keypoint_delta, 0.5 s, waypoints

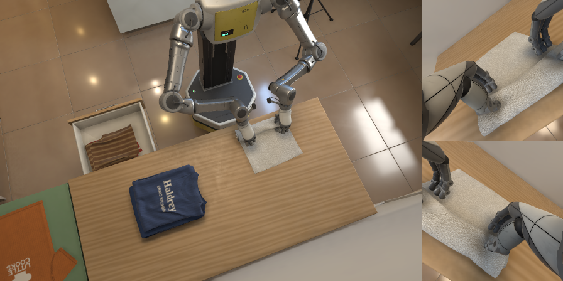R 213 1623 592, 5 99 13, 42 10 -90, 29, tips 15 28 135, 25 73 135, 7 74 135, -12 74 131. L 376 1625 658, -12 99 8, -25 -11 96, 30, tips 15 -28 134, 25 -74 136, 7 -74 136, -11 -75 131. Base. Camera 2459, 0 94 33, 100 0 0

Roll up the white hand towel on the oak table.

R500500500t500500500i500500500m500500500 L499478501501501499504500491t500501500i500499500m500499500r500500500 B500500500
